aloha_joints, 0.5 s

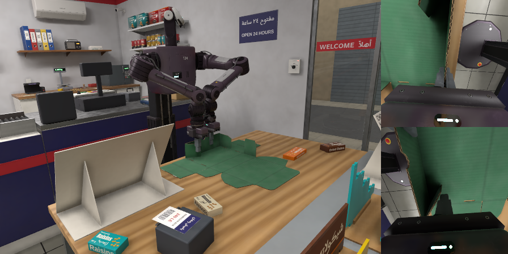R joints 87 35 -117 105 -63 -9 69, 410 -140 53, 0 0 -100, 100 0 0, 0. L joints 84 10 -116 100 -65 -10 88, 360 2 45, 0 0 -100, -100 1 0, 3. Torso joints 769. Base. Camera 1311 -960 493, -73 63 -25, 66 75 -5
[1.473, 0.173, -2.017, 1.741, -1.133, -0.169, 1.541, 0.02, 1.522, 0.605, -2.039, 1.828, -1.095, -0.161, 1.198, 0.00, 0.769, 0.000, 0.000, 0.000]

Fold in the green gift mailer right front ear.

[1.464, 0.170, -2.025, 1.730, -1.123, -0.175, 1.534, 0.01, 1.507, 0.596, -2.025, 1.860, -1.108, -0.185, 1.237, 0.00, 0.769, 0.000, 0.000, 0.000]
